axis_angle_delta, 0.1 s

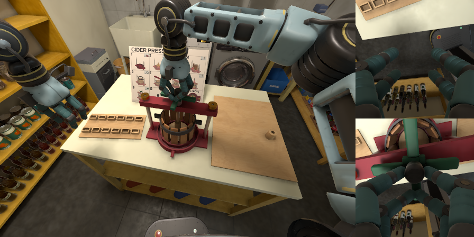R 493 -24 1115, -1 -1 -100, -43 -90 1, 19, tips 19 -18 130, 19 18 130, -19 7 127, -19 -6 127. L 422 300 1104, -1 0 -100, -40 -91 0, 43, tips 19 30 131, 19 -30 131, -19 -29 131, -19 29 131. Base. Head -4 50. Camera 130 -4 1421, 64 -5 -77, -7 -100 0

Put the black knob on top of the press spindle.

right position: 0.0 0.0 1.9; rotation: 0.57 0.82 0.01 0.3; gripper: 2.5; thumb: 0.0 -0.4 0.0; index: 0.0 0.3 -0.1; middle: 0.0 0.3 0.0; ring: 0.0 -0.4 0.0
left position: 0.0 0.0 0.0; rotation: 0.56 -0.83 0.00 0.1; gripper: 4.3; thumb: 0.0 0.0 0.0; index: 0.0 0.0 0.0; middle: 0.0 0.0 0.0; ring: 0.0 0.0 0.0
base: 0.0 0.0 0.0
